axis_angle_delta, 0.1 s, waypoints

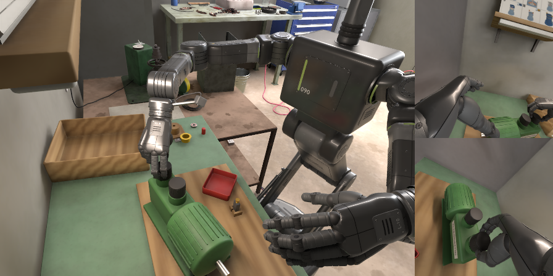R 603 -89 180, 0 0 -100, 68 74 0, 36, tips 13 22 124, 24 72 125, 6 72 125, -10 43 56, -22 42 51. L 566 266 349, 20 -79 -58, -97 -11 -20, 96, tips 15 12 123, 21 -106 124, 4 -106 125, -13 -107 122, -28 -104 102. Base. Camera 831 371 670, -51 -62 -60, -80 60 6

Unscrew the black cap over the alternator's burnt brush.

right position: -0.1 0.1 0.0; rotation: 0.00 0.01 1.00 32.8; gripper: 2.1; thumb: 0.2 1.6 -0.3; index: -0.1 -0.8 -0.2; middle: 0.0 -0.7 -0.2; ring: 0.0 0.0 0.0; little: 0.1 0.0 0.1
left position: 0.0 0.0 0.0; rotation: 0.11 -0.98 -0.16 0.1
base: 0.0 0.0 0.0
